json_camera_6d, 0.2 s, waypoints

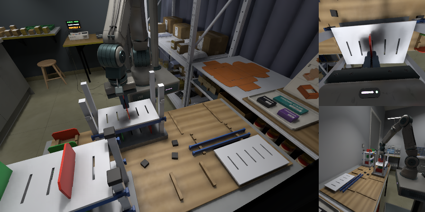R -145 -4 630, 4 71 70, -94 27 -22, 3. Base. Camera 1420, -1 -78 -63
{"arm": {"position": [-0.145, -0.004, 0.630], "rotation": [0.344, 0.649, -0.678, -0.938, 0.270, -0.217], "gripper": 0.003}, "base": [0.000, 0.000, 0.000]}

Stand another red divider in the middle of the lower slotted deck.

{"arm": {"position": [-0.146, -0.001, 0.632], "rotation": [0.344, 0.649, -0.678, -0.938, 0.270, -0.217], "gripper": 0.000}, "base": [0.000, 0.000, 0.000]}
